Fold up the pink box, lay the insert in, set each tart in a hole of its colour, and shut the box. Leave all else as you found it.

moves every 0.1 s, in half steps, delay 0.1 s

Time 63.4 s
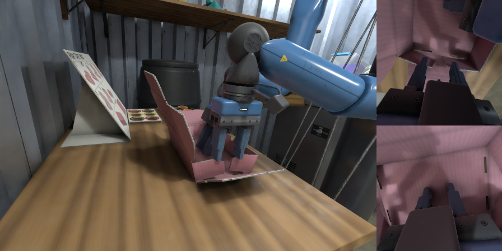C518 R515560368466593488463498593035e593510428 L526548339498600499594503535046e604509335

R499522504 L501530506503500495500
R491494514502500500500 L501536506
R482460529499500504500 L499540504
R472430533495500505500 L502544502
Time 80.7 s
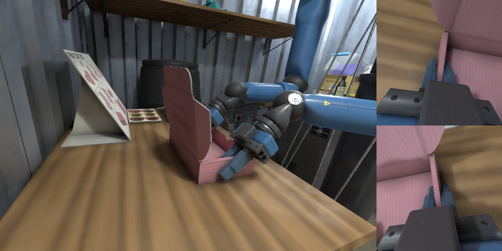C518 R501558389431567473463499593014e611512442 L523557337432567470461501592015e638511331

hold
hold
hold
hold
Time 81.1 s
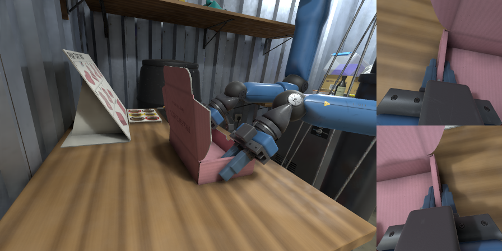C518 R501558389431567473463499593014e611512442 L523558337432567470461501592015e637512332

hold
hold
hold
hold
hold
hold
hold
hold
hold
hold
hold
hold
hold
hold
hold
hold
L486528497496500507500
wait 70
R492506500500500498500 L492506500500500498500
hold
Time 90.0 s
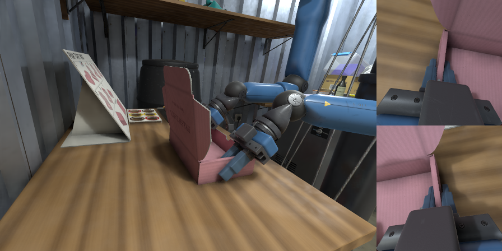C518 R501558389431567473463499593014e611512442 L523558337432567471461500592015e638512332

L490504500
hold
R500506500
hold
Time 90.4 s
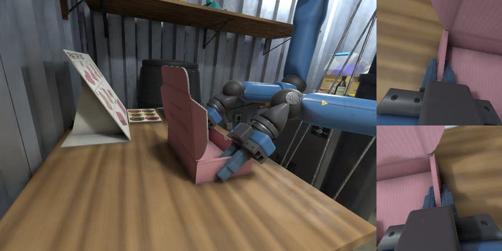C518 R500558389432568473463499593014e611512442 L521558337433569471461501592014e637512332

hold
R498500500500500500508 L498500500500500500500
hold
hold
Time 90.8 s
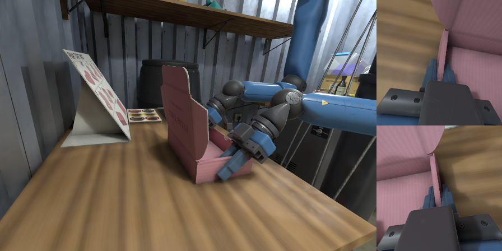C518 R500558389432568473462499593014e610512442 L522558337434569472461501592014e637512332

hold
hold
R500502500500500500536 L500502500500500500531
hold
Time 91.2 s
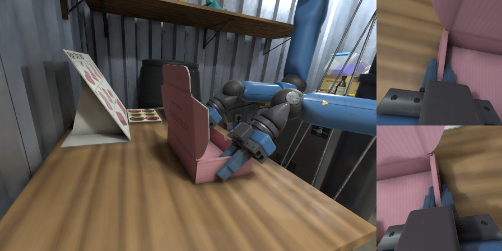C518 R500557389432568473462499593014e611512442 L522558337433569471461500592014e637512332

hold
hold
hold
hold
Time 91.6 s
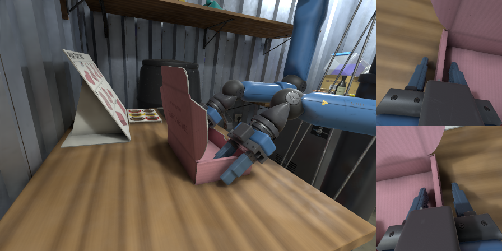C518 R500557389432568473462499593050e610512442 L521558337433569472461500592045e637512332

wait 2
R510488502498504508500 L506488499
R520472504499504506500 L513470499502502498500
R523450507505502487500 L518448500507502485500
R521436519508504471500 L525434497513504470500
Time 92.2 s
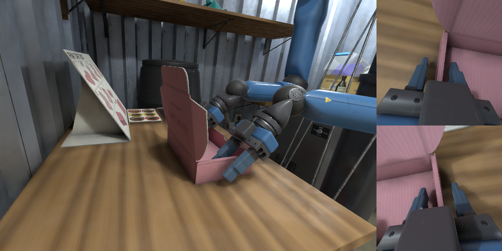C518 R502555389430566473464499593050e613512443 L523555337434570473462500592045e639512331

R517446553506512471500 L544442475513522466500
R514464587502520474500 L562456448515540470500
R514476605497524477500 L575464434516548473500
R515480614496526481500 L575468436513548478500
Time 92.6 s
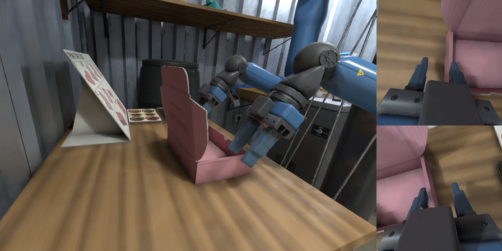C518 R506543400443580481472502596050e612512442 L532542331448585490477498597045e641511334

R514482616496528481500 L547480461508530490500
R512484607497526483500 L515494487503510497500
R504490566498516489500 L500502498
R499498522
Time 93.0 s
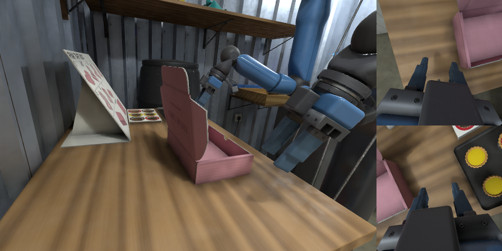C518 R510539425452587489492508599050e613512440 L543538322456590507500492600045e641511337

hold
R500500500
hold
hold
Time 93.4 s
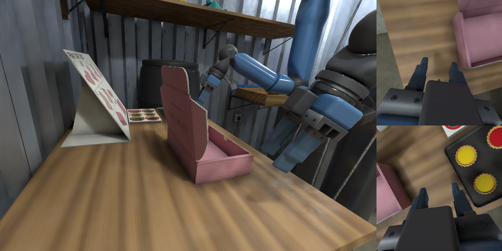C518 R509539427454588490494509599050e612512440 L543538322457590507500492600045e641511337

R502498502
R503498503
R503498503 L502500502500500498500
hold
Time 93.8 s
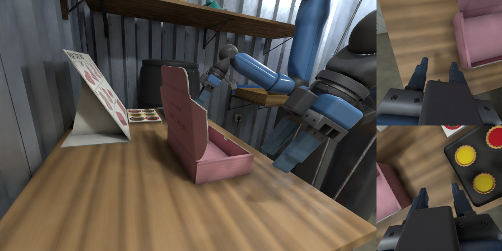C518 R510539428454588490494509599050e613512440 L543538322457590507500492600045e641511337

L500500500
R502500500
hold
B499498503
B496491514
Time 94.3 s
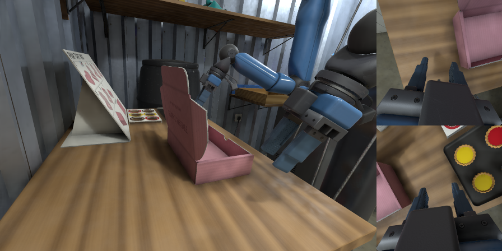C518 R510538428454588490494509599050e613512440 L543538322458590507499492600045e641511337

B492482530
B488473544
B485466554
B484461561
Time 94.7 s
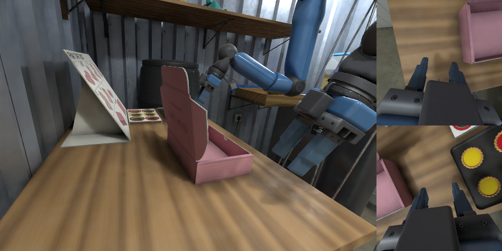C518 R509538425454588487488508599050e611512445 L548538321457590505493492599045e647511345

B484461563
B485464559
B487470551
B491477538
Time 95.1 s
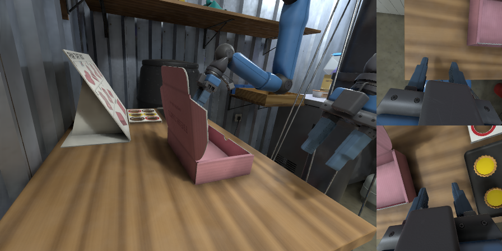C518 R508538419458588477468509594050e604512458 L568538326457590495473492596045e658511366

B495487523
B498496508
hold
hold
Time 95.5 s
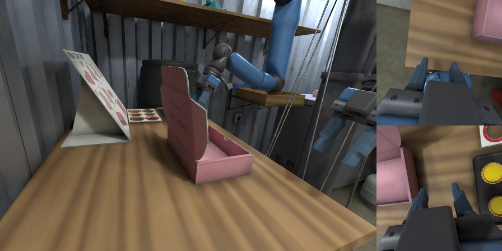C518 R507538416460588474460509591050e600512462 L574538328458590492465492593045e661511375

hold
hold
hold
R461502532505500492500 B500500500
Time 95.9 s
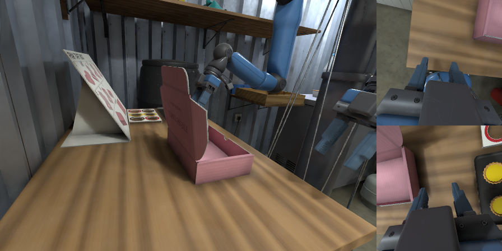C518 R507538415460588474461509591050e600512462 L574538327458590492465492593045e661511375

R423502558513500482500
R408502567516502479500
R408502567516502479500
R409502570516502479500
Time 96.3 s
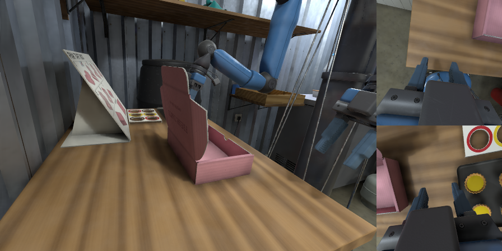C518 R494539425469593481462506592050e584512456 L575538327458590492465492593045e661511375

R410504571516502479500
R412514565512500484500
R412530558510500488500
R414552547
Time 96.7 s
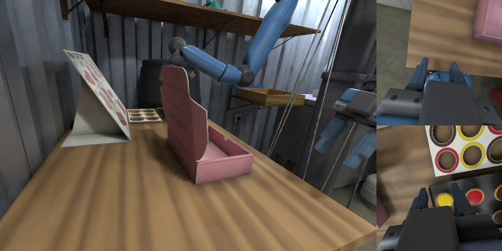C518 R476540439483598490463503593050e559505455 L574538327458590492465492593045e661511375

R423562536503500499500
R457540520
R487512506
hold
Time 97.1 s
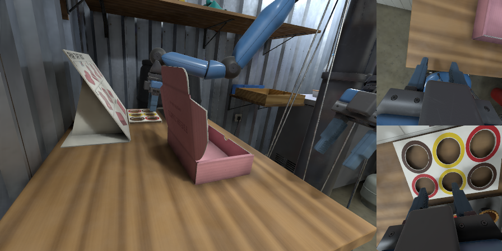C518 R458552449488599494463501593050e545498456 L574538327458590492465492593045e661511375

hold
hold
hold
R499502497
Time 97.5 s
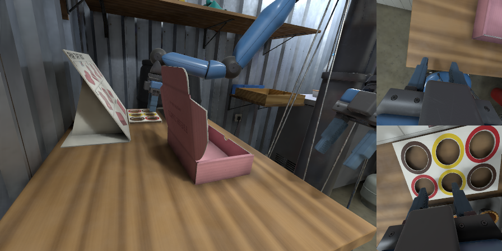C518 R458552449487599494463501593050e545498456 L575538327458590492465492593045e661511375

hold
hold
hold
R502518497
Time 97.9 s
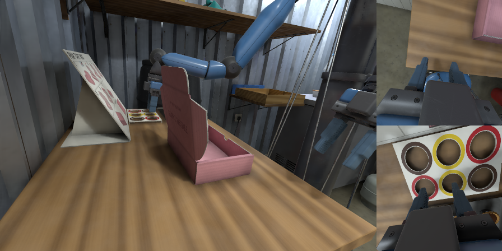C518 R458552448487599494463501593050e546498456 L574538327458590492465492593045e661511375

R502536494503500499500
R500538496
R499530497
R500518500
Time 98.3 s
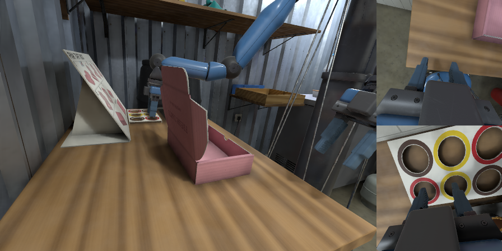C518 R458558447487599495463500593050e546498456 L574538327458590492465492593045e661511375

R502504501
hold
hold
hold
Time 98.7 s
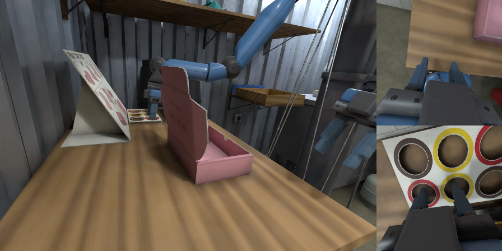C518 R459560447487599495463500593050e546498456 L574538327458590492465492593045e661511375

hold
hold
R502498501
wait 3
R500500500500500500472
